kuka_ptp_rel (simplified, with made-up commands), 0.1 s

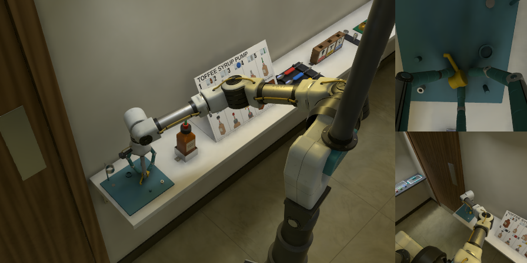R joints 69 0 -94 60 74 -77 101, 624 83 17, -2 0 -100, 78 -63 -1, 27, tips 0 -20 200, 17 11 199, -17 10 200. Torso joints 512. Base. Camera -192 815 1410, 41 -55 -73, -79 -61 1

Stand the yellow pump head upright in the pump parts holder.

GRIP(24.9)
SET_index({index_x -0.3, index_y -1.7, index_z 0.0})
